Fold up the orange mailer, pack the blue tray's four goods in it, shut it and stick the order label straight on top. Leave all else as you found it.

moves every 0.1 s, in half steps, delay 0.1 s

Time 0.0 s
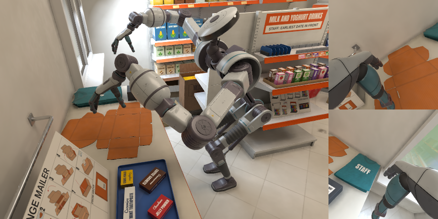C531 R419604644499600500402499480119t521486652i530630654m506630655e540558714 L427630471500600500598500520119t522514652i530370654m506370654e532631414

hold
Ri499500500m500498500
Ri497500500m500476498
Ri494500500m501446482
Ri493500499m502435454
Rm502455449
Rm502482466
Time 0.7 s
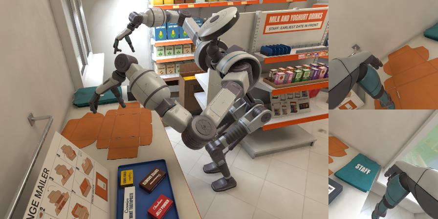C531 R419604644499600500402499480093t521486652i524628654m507573632e540558714 L427630471500600500598500520119t522514652i530370654m506370654e532631414

hold
Rm500498492
Rm500499494
Rm500500496
R500500502
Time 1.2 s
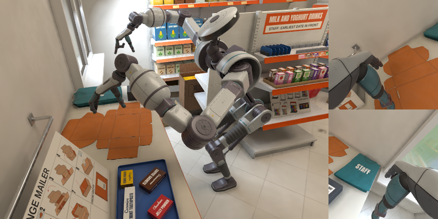C531 R419604644499600500402499480083t521486652i522626654m508554594e540558714 L427630471500600500598500520119t522514652i530370654m506370654e532631414

R501500506500502500500
R502500512498502500500
R504502517498504500500
R503504521498504500500
R505504523498506500500
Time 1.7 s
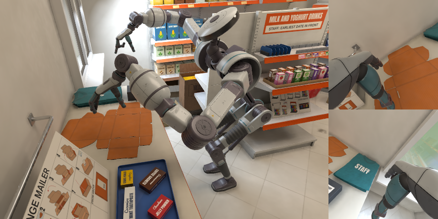C531 R419604646499600499402499481083t521486652i522626654m508554593e541560715 L427630471500600500598500520119t522514652i530370654m506370654e532631414

R504504527496506501500e516518514
R506504529496508501500e518518515
R508506531494508499500e518524517
R510508534494508499500e518528517
R507512535494508499500
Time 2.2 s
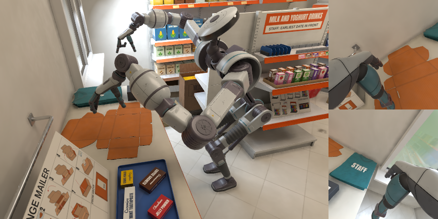C531 R421606653499600495401498487083t521486652i522626654m508554593e544565719 L427630471500600500598500520119t522514652i530370654m506370654e532631414

R507514535494510499500
R508514533494510499500e516540518
R510518532492508499500e516544518
R508520529492508499500e516546518
R506524527492510499500e512548516
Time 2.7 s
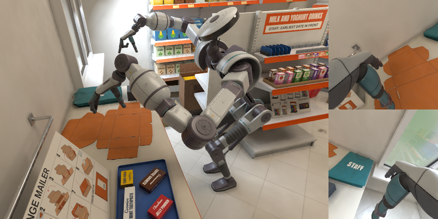C531 R423609661499599489400498495083t521486652i522626654m508554593e549576724 L427630471500600500598500520119t522514652i530370654m506370654e532631414

R505526523490510499500e508550513
R504528517490508499500
R503528510490506499500
R501530504490506497500
R498532498490506497500e491558505
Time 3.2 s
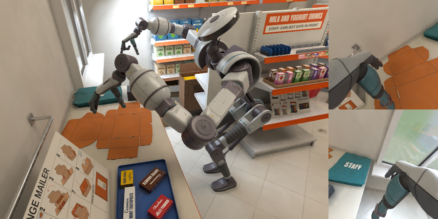C531 R424616666498598480400499503083t521486652i522626654m508554593e551591728 L427630471500600500598500520119t522514652i530370654m506370654e532631414

R495532491490504499500e488560502
R492532483488502498500e480564499
R491530475488502496500e476566497
R490530466490502497500e469564492
R488526458492500499500e463562487
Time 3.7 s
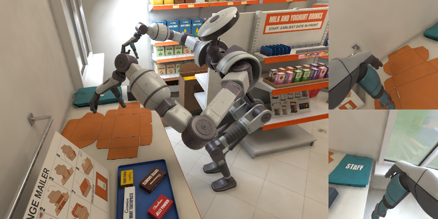C531 R423623663500595470400502506083t521486652i522626654m508554593e547607728 L427630471500600500598500520119t522514652i530370654m506370654e532631414

R485522449490498499500e456558482
R482518443492498499500e452554479
R480514437492496499500e451550477
R481508431494494499500e445546472
R482504425494494499500e442540468
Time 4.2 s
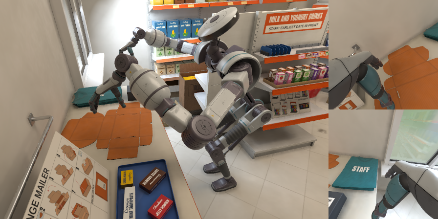C531 R419629649502593463400504505083t521486652i522626654m508554593e536621723 L427630471500600500598500520119t522514652i530370654m506370654e532631414

R481502421496494499500e438534465
R483498417498494500500e436524463
R483494415498492500500e437520461
R485492415500492500500e437516459
R485494415502492500500e437512457
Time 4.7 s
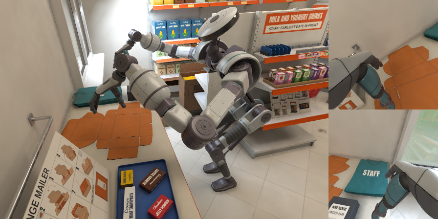C531 R414629629505592461400505499083t521486652i522626654m508554593e520629714 L427630471500600500598500520119t522514652i530370654m506370654e532631414

R487494416506492501500e439504457
R487492417508492503500e438498453
R491492420510492501500e438494451
R490492422512490502500e440490451
R492492426514492502500e444486452
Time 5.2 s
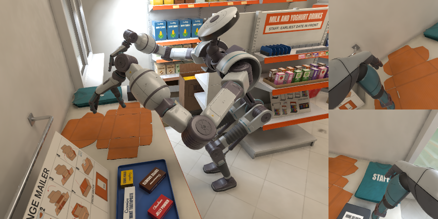C531 R411627608507594466400504492083t521486652i522626654m508554593e504630703 L427630471500600500598500520119t522514652i530370654m506370654e532631414

R493490430514492504500e448482453
R497488433514492504500e452478455
R498488437514494504500e454476455
R498488443514494504500e458474456
R497486447514494504500e463472461
